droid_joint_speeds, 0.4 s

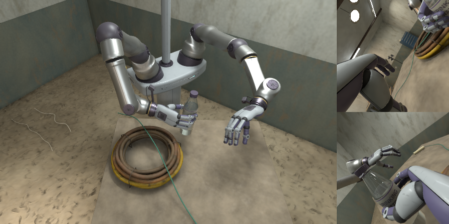R joints 31 32 110 83 57 -73, 477 -223 123, 7 94 -33, 100 -8 0, 53, tips 18 18 137, 26 88 138, 5 88 138, -15 87 134. L joints -14 77 42 -115 -48 50, 716 -182 142, 42 -50 -76, 12 86 -50, 90, tips 16 2 137, 27 -104 138, 5 -105 138, -17 -105 134. Camera 1031 -720 842, -59 41 -70, 57 82 0

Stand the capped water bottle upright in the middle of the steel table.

[-0.05, -0.13, -0.02, -0.06, -0.01, 0.18, 0.64, 0.000, 0.000, 0.000, 0.000, 0.000, 0.000, 0.000, 0.000, 0.000, 0.000, 0.000, 0.000, 0.00, 0.00, 0.01, 0.00, 0.00, -0.01, 0.14, 0.000, 0.000, 0.000, 0.000, 0.000, 0.000, 0.000, 0.000, 0.000, 0.000, 0.000, 0.000]
